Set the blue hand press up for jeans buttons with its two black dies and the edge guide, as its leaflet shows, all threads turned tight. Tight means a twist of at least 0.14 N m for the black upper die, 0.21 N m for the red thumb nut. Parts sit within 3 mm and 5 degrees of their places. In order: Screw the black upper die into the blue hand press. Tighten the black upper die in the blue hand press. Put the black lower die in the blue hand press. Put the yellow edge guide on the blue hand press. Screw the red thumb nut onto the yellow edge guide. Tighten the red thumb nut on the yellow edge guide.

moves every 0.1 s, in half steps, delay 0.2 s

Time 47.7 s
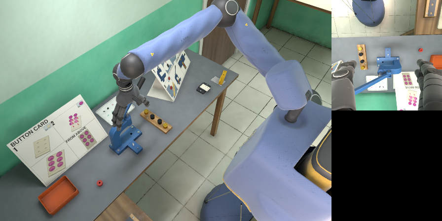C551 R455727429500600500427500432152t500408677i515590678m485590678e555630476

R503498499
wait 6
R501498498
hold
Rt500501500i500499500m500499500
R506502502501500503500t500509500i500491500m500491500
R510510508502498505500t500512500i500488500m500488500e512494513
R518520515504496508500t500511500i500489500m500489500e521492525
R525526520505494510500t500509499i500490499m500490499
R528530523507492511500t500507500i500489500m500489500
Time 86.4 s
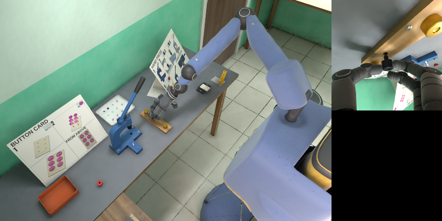C551 R470797483431571484500478402016t500479658i515522661m485514661e605688560

Rm500510504
Rm500509504
Rm500507503
hold
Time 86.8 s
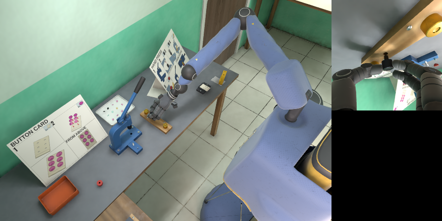C551 R470797483431571484500478402023t500479659i515521661m485529666e605688560

hold
hold
R496478492500496500500e501484496
R490460481500492500500
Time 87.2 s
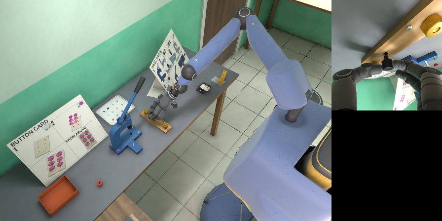C551 R470797483431571484500479402026t500479659i515521661m485534669e605688560

R479458460502482501500
R469468439501474503500
R464470436499470502500e467498486
R465472440499468502500e467498486
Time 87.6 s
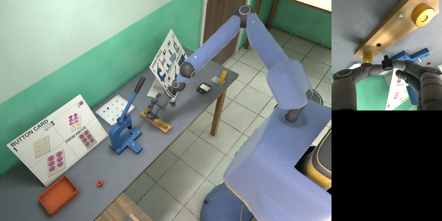C551 R466790475433570476513479403026t500479659i515521661m485534669e602684557

R455496449499468504500e458518487
R438522460499470504500e444538485
R428536463499476502500e429544478
R427532460499482502500e429540474
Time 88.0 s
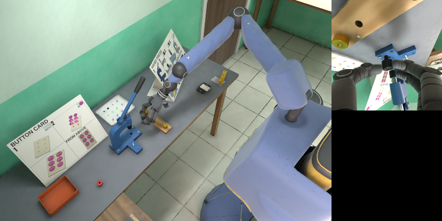C551 R456790464439569461535479409026t500479659i515521661m485534669e591686553

R441522459e440530473
R454510464499498502500e451522476
R469502474e468516484
R479500482e477508487
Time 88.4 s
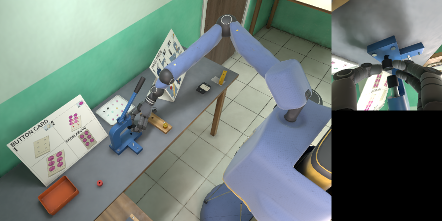C551 R442795456442568455543479412026t500479659i515521661m485534669e578691547

R488498491e488506493
hold
hold
hold
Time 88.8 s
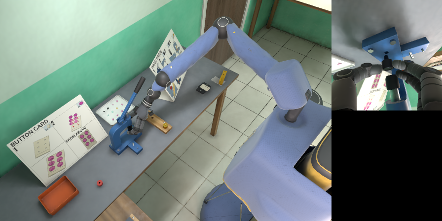C551 R439795454442568455543479412026t500479659i515521661m485534669e575692545

R502500494
R501504492
R501506492502500501500
R500506494
R500506496
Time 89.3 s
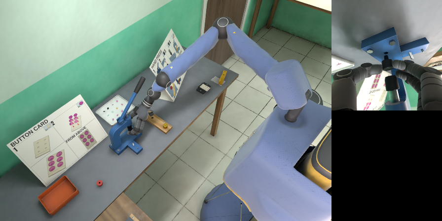C551 R439796453442568455543479412026t500479659i515521661m485534669e574693545

R501506498
R501508498
R501508498
R501510498
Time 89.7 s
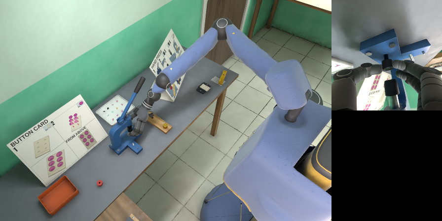C551 R439798453441568456543479412026t500479659i515521661m485534669e574694545

R501510498
R501510498
R501508498
R501508498
